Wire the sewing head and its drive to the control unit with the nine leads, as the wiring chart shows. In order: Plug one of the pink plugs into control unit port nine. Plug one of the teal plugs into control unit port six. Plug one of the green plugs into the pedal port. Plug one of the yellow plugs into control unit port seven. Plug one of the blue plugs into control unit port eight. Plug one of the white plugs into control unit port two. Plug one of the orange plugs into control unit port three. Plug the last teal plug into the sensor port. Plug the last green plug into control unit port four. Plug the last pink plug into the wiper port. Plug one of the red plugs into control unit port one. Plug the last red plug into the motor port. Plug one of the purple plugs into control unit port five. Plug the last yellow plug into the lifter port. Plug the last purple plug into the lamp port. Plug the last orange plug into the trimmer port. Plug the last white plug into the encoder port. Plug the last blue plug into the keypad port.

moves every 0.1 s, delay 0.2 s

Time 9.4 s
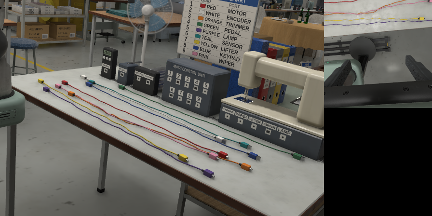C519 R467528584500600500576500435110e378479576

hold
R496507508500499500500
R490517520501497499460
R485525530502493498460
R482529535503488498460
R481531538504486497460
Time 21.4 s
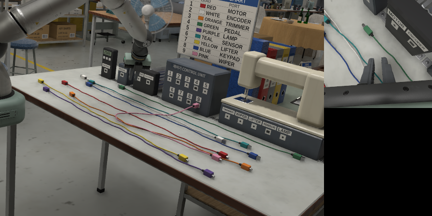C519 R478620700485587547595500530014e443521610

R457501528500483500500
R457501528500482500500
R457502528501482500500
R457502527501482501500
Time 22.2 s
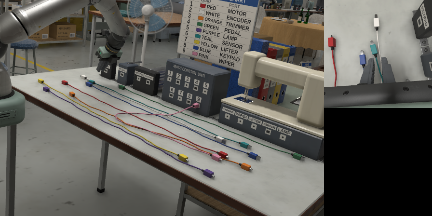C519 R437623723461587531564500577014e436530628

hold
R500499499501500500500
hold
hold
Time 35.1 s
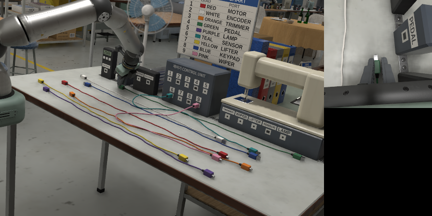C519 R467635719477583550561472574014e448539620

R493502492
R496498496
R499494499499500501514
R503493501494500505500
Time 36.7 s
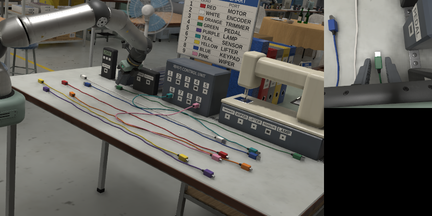C519 R468635717462587531563500577028e446548628

R500505501
R500501500
R500500500500500500478
hold
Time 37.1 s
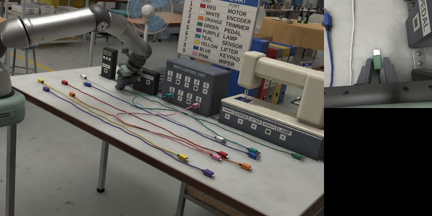C519 R468638717462587532564500577022e446550629

R500500500
hold
hold
R493486500
R485472502
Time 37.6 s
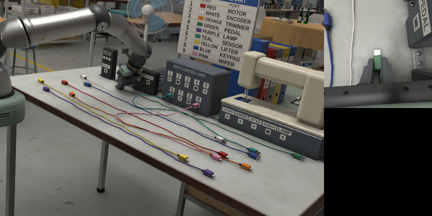C519 R468638717462587532564500577015e446550629

R473470510
R463478519
R458484524
R458488525
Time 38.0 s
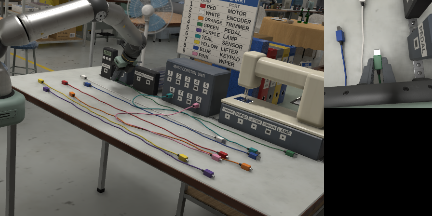C519 R454626722462587532564500577015e442539629

R458491528
R458492529
R457492528
R458492526501501500500
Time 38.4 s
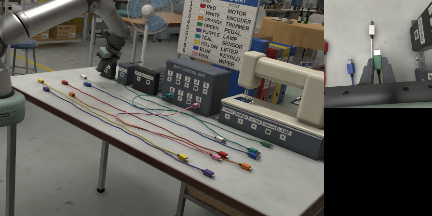C519 R434622733462587531563500577015e433534635

R464494522501508500500e478488513
R471494519500515500500
R474494516500517500500
R476495516500518500500
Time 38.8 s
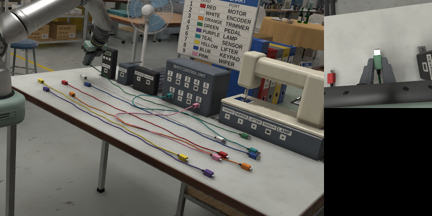C519 R419619742467587537574500567015e423529641

R476495516500518500500
R477495514500518500500
R490495506500518500500
R505496498500518500500
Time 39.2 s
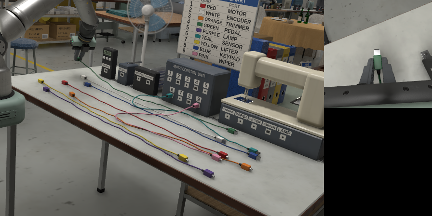C519 R408617748478587545590500544015e411522644

R518498490500517500500
R525500486500517500500
R528502484500518500500
R529503483499518499500
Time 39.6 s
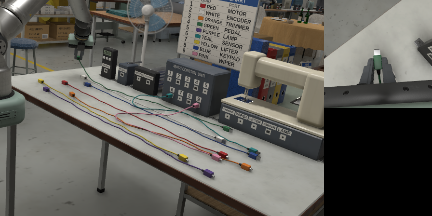C519 R417617744491587549598500517015e407516641

R529502484499518499500
R529502484500518500500
R529502484500518500500
R529502483500518500500
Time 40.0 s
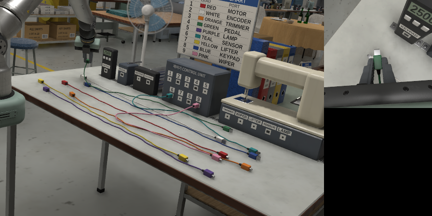C519 R429618738503587550600500493015e404513640

R528503484500517500500
R529504484499517500500
R530505486500518499500
R529506487500518499500
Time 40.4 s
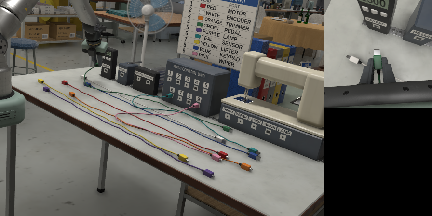C519 R442619731516587547594500466015e400512640

R529509489500518500500
R528512493500517500500
R524517500499513500500
R518518507500509499500
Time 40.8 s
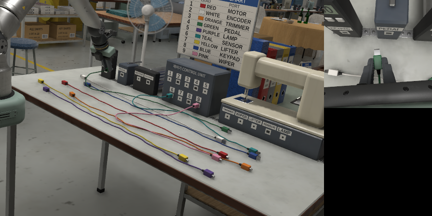C519 R457624727529587540580500440015e397516646

R509512506
R502504502500501500500
hold
R500500500
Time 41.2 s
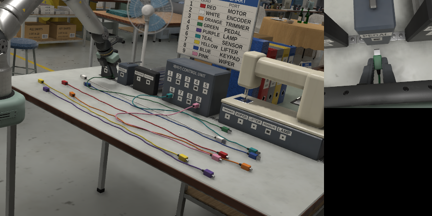C519 R460628729532587538576500435015e396523651

R501499500
R505499505
R509500509
R510501509
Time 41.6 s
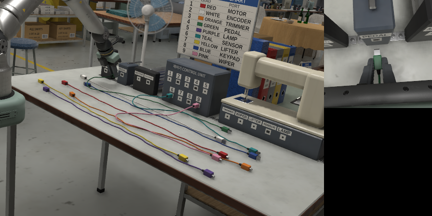C519 R461628730532587538576500436015e397523651

R508500508
R507500508500500500500
R507500508
R507500508
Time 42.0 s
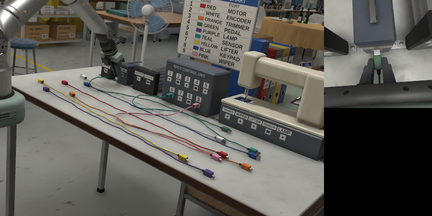C519 R465628734532587537576500435015e399527653

R507500508
R507500508
R505500505
hold
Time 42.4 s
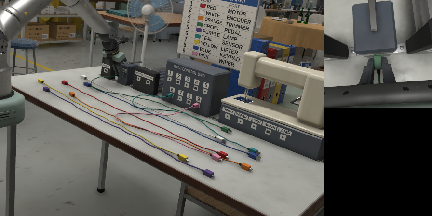C519 R466628736531588536576500435015e400530654

hold
R502500502501500499500
R499500499500500500500
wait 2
R499500499500500500515
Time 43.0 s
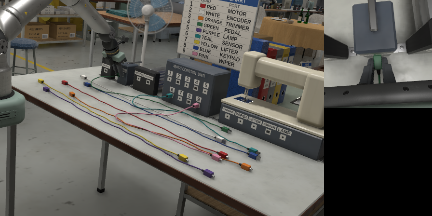C519 R466628736531588536576500435015e400529654

hold
hold
hold
R499498499
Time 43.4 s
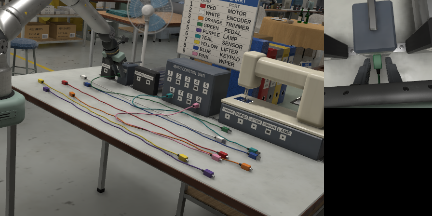C519 R465628735531588536576500435030e400529653

R493488494500499500500
R486478490500496500500
R478477488500490500500
R472484488500485500500
R468490488500483500500
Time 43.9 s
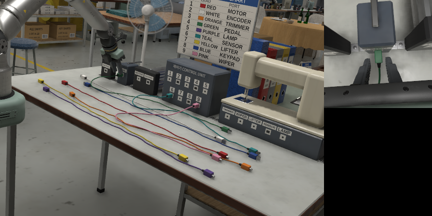C519 R460621731528588539581500441030e398519648

R465495489500483500500
R464499490500483500500
R464501490500482500500
R465502489500482500500
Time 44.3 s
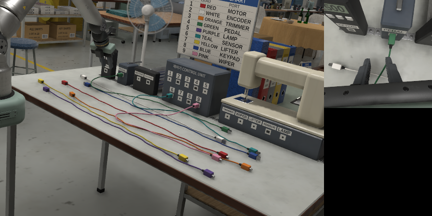C519 R445618726518587545594499465030e401509638

R465502489500483501500
R464502490500483501500
R464502490500482500500
R464502489500482500500
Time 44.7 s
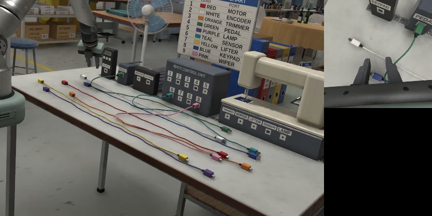C519 R429619720505587549600499491030e406505630

R464502489500483501500
R464502489500483501500
R464502489500482501500
R464502489500482501500e508499493
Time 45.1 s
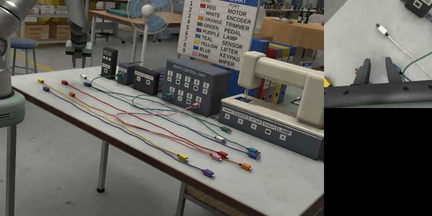C519 R413619714492587548598499518030e411503624

R464503489500482500500
R463503489500483500500
R464503488500483501500
R465504488500483501500
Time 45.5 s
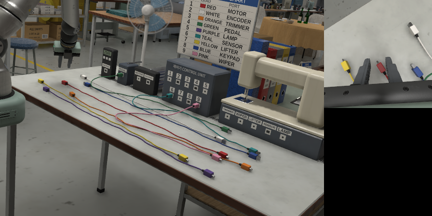C519 R399620709480587545591499541030e413502622

R466506488500483501500
R471511490500483501500
R480515493501486500500
R490511496500492500500
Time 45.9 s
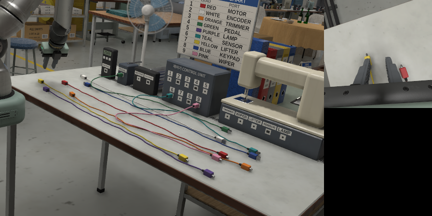C519 R384623703468587538577500564030e417505622

hold
hold
hold
hold
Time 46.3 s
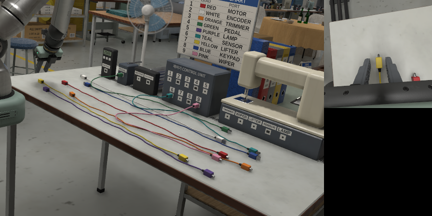C519 R380626702465587535570500571030e418507624

R500514501
R501527501
R500528501
R500521499501501500492
R500512499
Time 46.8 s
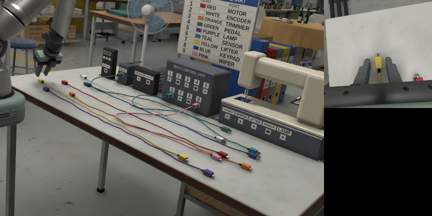C519 R380634702465587535570500571030e421513629

R501505500500500500500
hold
hold
R500500500500500500478
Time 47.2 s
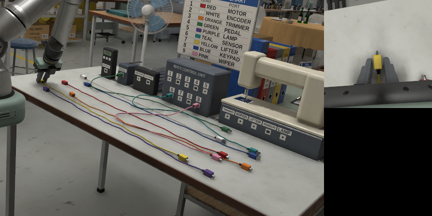C519 R380638702465587535570500571022e423516630

hold
hold
hold
R500483500500502500500
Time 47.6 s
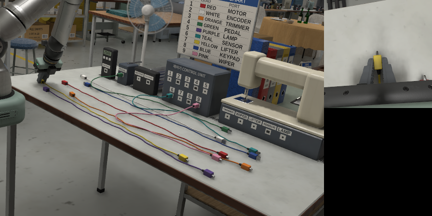C519 R380638702465587535570500571015e423516630

R502466501500505500500
R509459506500509500500
R518459513500512500500
R527464518500512500500
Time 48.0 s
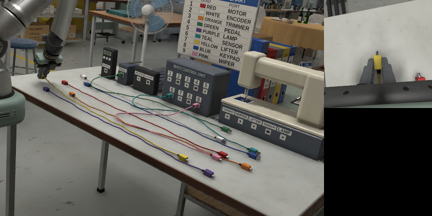C519 R382626703468587538576500565015e418507624

R535471523500513500500
R540479527500513501500
R542484526500513500500
R546489523500513500500
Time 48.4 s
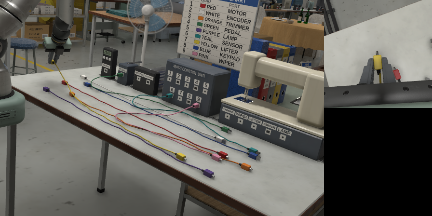C519 R396613714475587544587500549015e413502621

R547492519500513500500
R550497512500513499500
R552500505500513499500
R552504497500513500500e508506500
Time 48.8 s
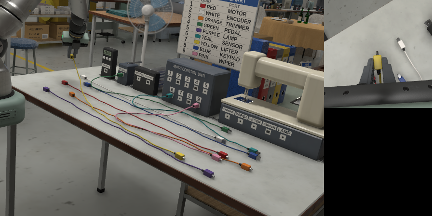C519 R417609723485587547595500531015e414504623

R551508490501513500500
R548510485501513499500
R544510483500512500500
R527507489500507500500
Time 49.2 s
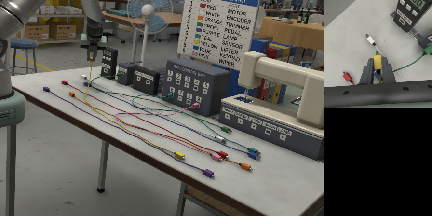C519 R440612720494586550599500511015e419507623

hold
hold
hold
hold
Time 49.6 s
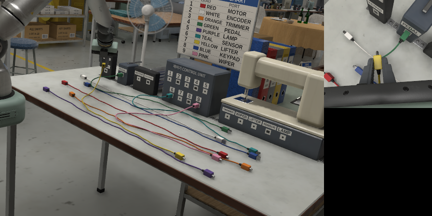C519 R447614718497586550600500505015e422508622

B500499500
B500493500
B500482500
R501500499500501500500 B500468500
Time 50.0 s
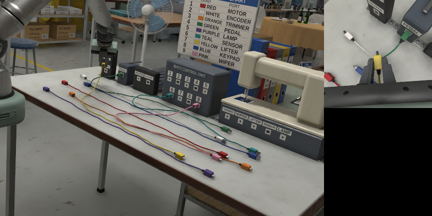C519 R447614717498586550600500505015e422508621

B500456500
B500448501
B500442501
B501439501
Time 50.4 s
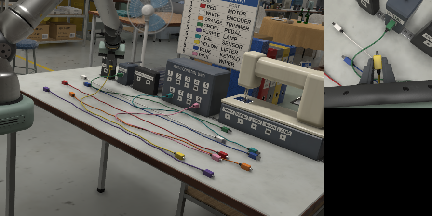C519 R461614706498586550600500504015e436508610

B501439500
B499443500
B499449501
B501458501
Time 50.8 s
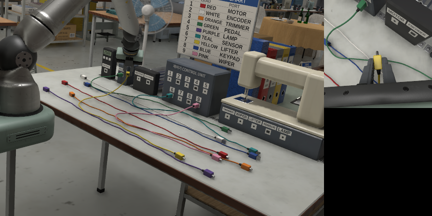C519 R481614688498586550600500504015e456508592

B501468500
B499481500
hold
hold
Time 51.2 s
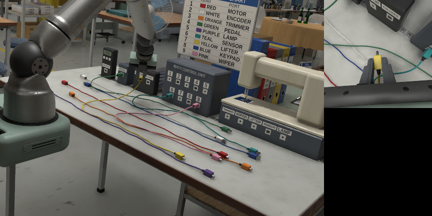C519 R493614678498586550600500504015e467508583

hold
R501499499
hold
hold
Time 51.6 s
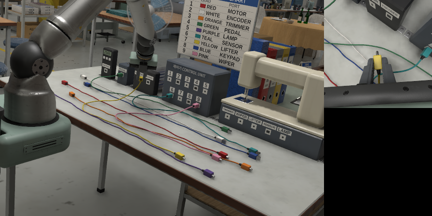C519 R492614679498586550600500504015e467508583

R502500499500501500500
R513503494500508500500
R525506489500515500500
R530507487500517500500
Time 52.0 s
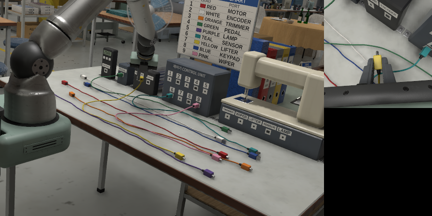C519 R495615678500587550600500499015e467508583

R531508487500517500500
R530508487500518500500
R530508487500518500500
R530509488500518499500
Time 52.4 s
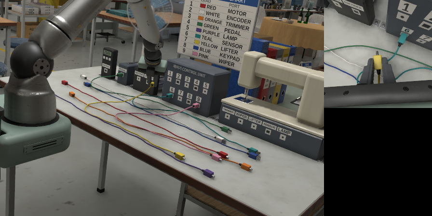C519 R509618673513586548596501472015e466509585

R531511490499518499500
R529514494499518500500
R527516498500517500500
R523519503500513500500
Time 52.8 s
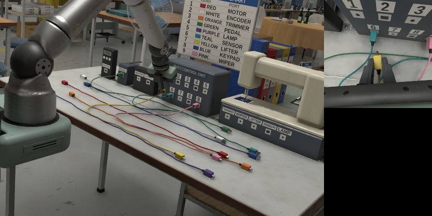C519 R522623669526587542585500447015e463513592

R517520508500509499500
R509513506
hold
R500499500500500500500
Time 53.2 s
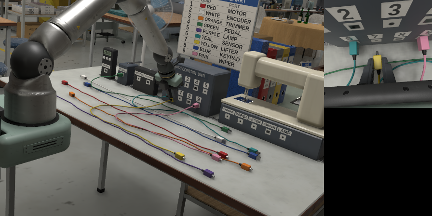C519 R530631672533587538576500435015e463521600

hold
R500500501
R504500504
R508501509
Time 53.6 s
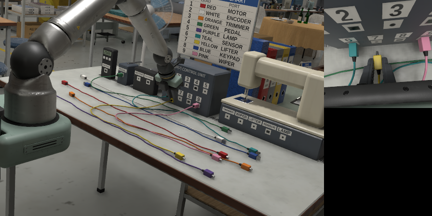C519 R530630672532587538576500435015e463521600

R509501510
R508500508
R506499507
R506500506
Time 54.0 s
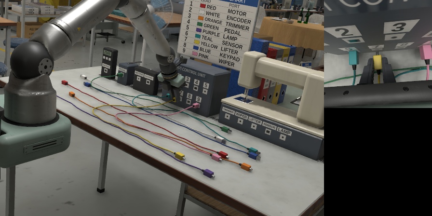C519 R533630676532587538576500435015e464525602

R507500507500500500500
R508501508
R507501508
R505501506
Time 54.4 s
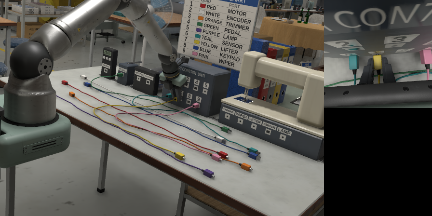C519 R534630677531588537576500435015e464527604

hold
hold
R502500502501500499500
R499500499500500500500
hold
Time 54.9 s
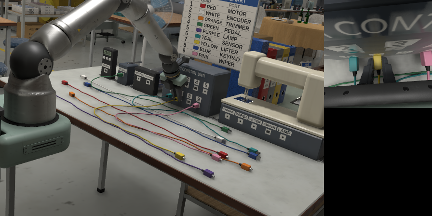C519 R534630677532587537576500435015e464527604

hold
R499500499500500500515
hold
R499500499
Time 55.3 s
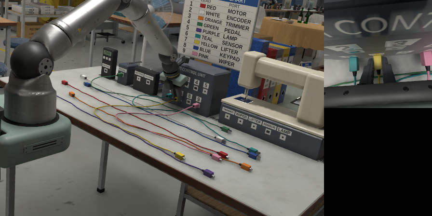C519 R534630677532587537576500435030e464526603

hold
R499498498
R497486491500502500500
R496474482500505500484
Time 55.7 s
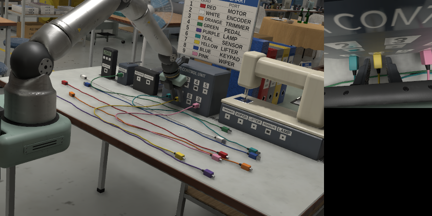C519 R534630676532588537576500435030e464526603

R503475469500510500500
R514484459500516500500
R522492455500518500500
R525497455500518500500
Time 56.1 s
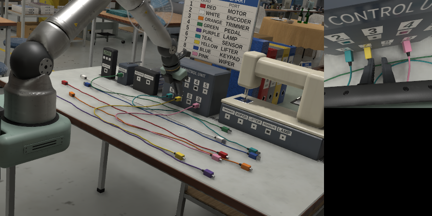C519 R537621664537587532565500424014e459516599

R528500455500519500500
R527500456500519500500
R526501455499518500500
R526501454499518500500
